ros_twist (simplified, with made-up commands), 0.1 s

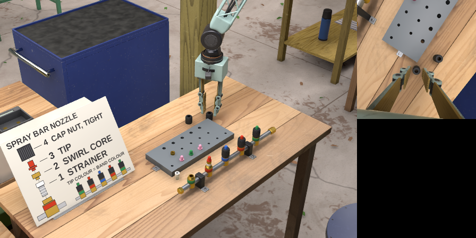R 823 -143 56, 0 0 -100, 95 -32 0, 42. Base. Camera 890 1667 1248, 3 -82 -57, -100 -4 0

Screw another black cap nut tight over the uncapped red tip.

twist: {linear: {x: 0.001, y: 0.009, z: -0.039}, angular: {x: 0.00, y: 0.00, z: 0.00}}
gripper: {position: 0.042}
cmd_vel: {linear: {x: 0.000, y: 0.000}, angular: {z: 0.00}}
